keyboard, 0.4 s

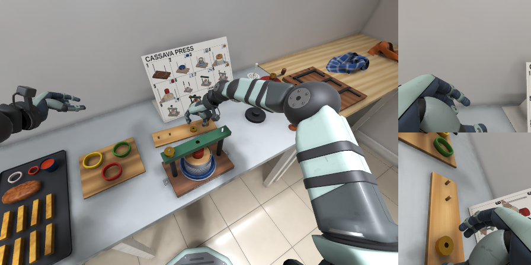R -11 531 494, 1 100 -1, -95 1 33, 49, tips 13 8 104, 20 71 105, 6 70 105, -8 33 55. L -356 335 388, 61 57 55, 66 1 -75, 20, tips 13 -17 105, 13 -62 106, 6 -36 62, -8 -34 55. Base. Head -5 50. Camera 606, 0 77 64, 100 0 0

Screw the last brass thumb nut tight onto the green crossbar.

R> a13 f33 w6 x2 thumb 0 1 1 index 0 -2 1 middle 0 -1 0
